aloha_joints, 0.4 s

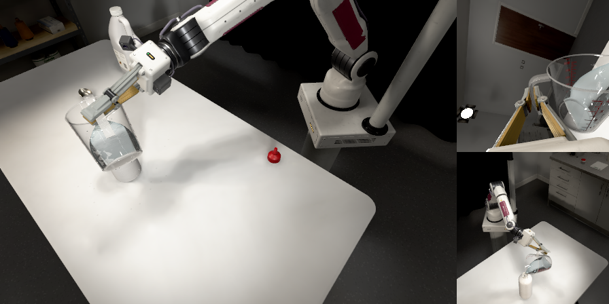R joints -21 35 78 -64 -30 117, 743 420 361, 65 75 -14, 29 -41 -86, 7. Camera 500 797 691, -2 -63 -78, -100 5 -1
[-0.375, 0.615, 1.360, -1.119, -0.531, 2.043, 0.05]

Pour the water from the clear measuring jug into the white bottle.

[-0.365, 0.618, 1.350, -1.126, -0.546, 2.075, 0.00]
